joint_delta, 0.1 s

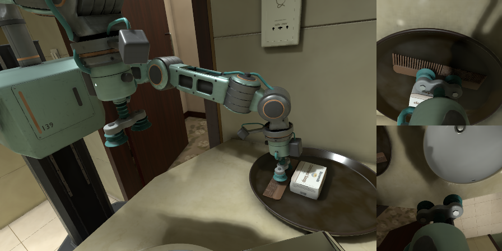R joints 142 -7 17 69 15 -72 3, 626 -106 271, 0 0 -100, 0 -100 0, 40. L joints 96 -4 9 23 19 -63 -16, 781 202 22, 15 -1 -99, 5 100 0, 40. Torso joints 575. Camera 875 -270 403, -57 70 -43, 81 57 -15

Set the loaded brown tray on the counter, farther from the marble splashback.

R499500500498500499500500 L541502506572527481484500
